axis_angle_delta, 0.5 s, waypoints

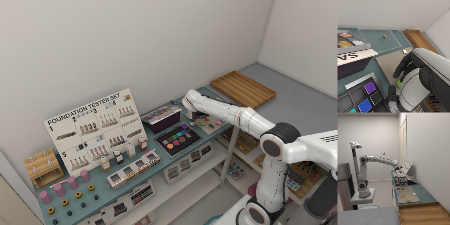R 605 -107 44, -1 -2 -100, 49 -87 1, 11, tips 25 43 154, 25 90 157, 9 62 106, -14 57 94, -30 55 85. Base. Camera -45 585 930, 60 -46 -66, -61 -79 0

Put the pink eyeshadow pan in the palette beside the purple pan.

position: -3.4 -5.7 0.2; rotation: 0.02 -0.02 1.00 32.5; gripper: 1.1; thumb: 0.0 0.0 0.0; index: 0.0 -0.1 0.0; middle: 0.0 0.0 0.0; ring: 0.0 0.0 -0.1; little: 0.0 0.0 0.0
base: 0.0 0.0 0.0
